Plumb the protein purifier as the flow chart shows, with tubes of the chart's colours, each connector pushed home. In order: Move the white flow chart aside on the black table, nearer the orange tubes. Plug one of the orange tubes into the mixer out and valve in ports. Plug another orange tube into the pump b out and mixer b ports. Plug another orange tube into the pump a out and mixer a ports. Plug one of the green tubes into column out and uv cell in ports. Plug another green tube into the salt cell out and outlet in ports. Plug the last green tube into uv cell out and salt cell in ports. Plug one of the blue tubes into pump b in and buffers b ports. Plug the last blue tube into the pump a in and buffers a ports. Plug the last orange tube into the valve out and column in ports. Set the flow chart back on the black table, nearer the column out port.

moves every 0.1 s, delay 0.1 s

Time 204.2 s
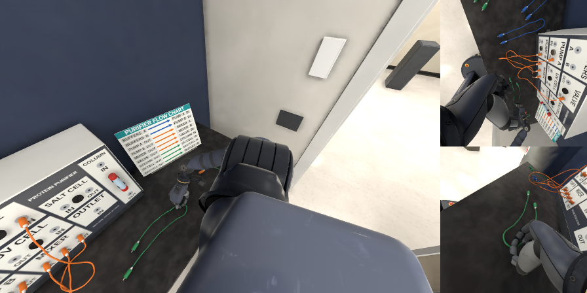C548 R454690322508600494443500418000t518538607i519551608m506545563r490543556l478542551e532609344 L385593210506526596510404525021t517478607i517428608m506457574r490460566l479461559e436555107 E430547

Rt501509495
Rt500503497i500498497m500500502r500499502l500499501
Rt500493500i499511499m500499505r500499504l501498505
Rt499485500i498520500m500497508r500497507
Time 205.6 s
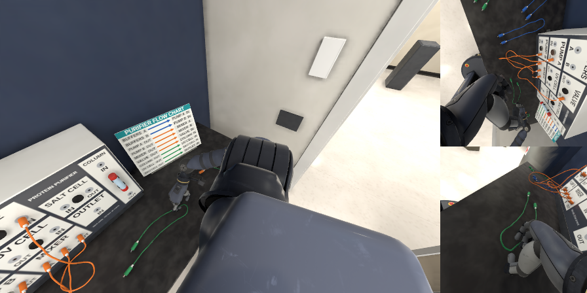C548 R454689322508600494443500418021t517522606i517572607m506544574r490540566l479539560e533608345 L385593210506526596510404525021t517478607i517428608m506457574r490460566l479461559e436555107 E430547

R500476500
R500471500
R500469500
R500472500
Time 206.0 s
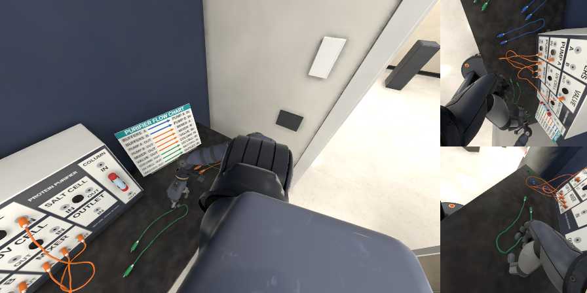C548 R454678322508600495443500418021t517522606i517572607m506544574r490540566l479539560e535602349 L385593210506526596510404525021t517478607i517428608m506457574r490460566l479461559e436555107 E430547

R500476500
R500482500
R501488500
R500494499
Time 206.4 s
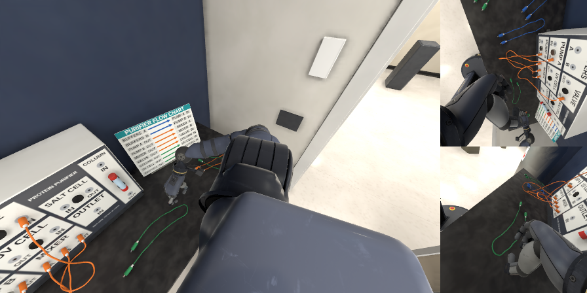C548 R454669322508600494443500418021t517522606i517572607m506544574r490540566l479539560e537597352 L385593210506526596510404525021t517478607i517428608m506457574r490460566l479461559e436555107 E430547

R500498500
hold
hold
hold
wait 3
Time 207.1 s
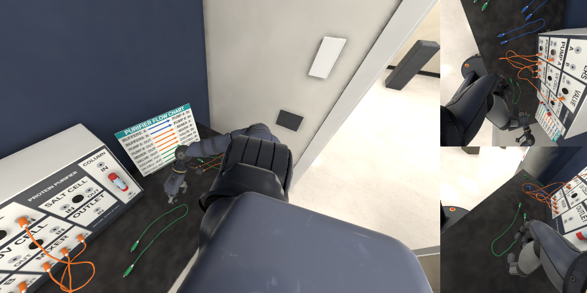C548 R454668322508600494443500418021t517522606i517572607m506544574r490540566l479539560e537597352 L385593210506526596510404525021t517478607i517428608m506457574r490460566l479461559e436555107 E430547

E507501
E527502
E558504
E592506
E621507
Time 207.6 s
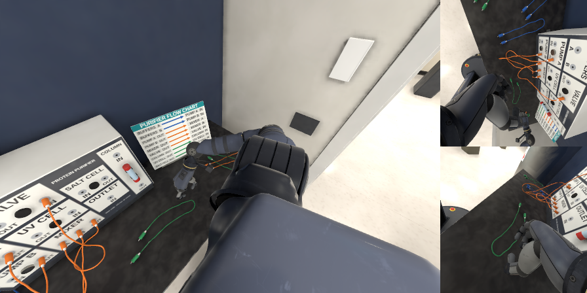C549 R473668329507600493428500431021t517522606i517572607m506544574r490540566l479539560e560597343 L384592233525526593515404523021t517478607i517428608m506457574r490460566l479461559e413554123 E441548

E641508
E650509
E648509
E634508
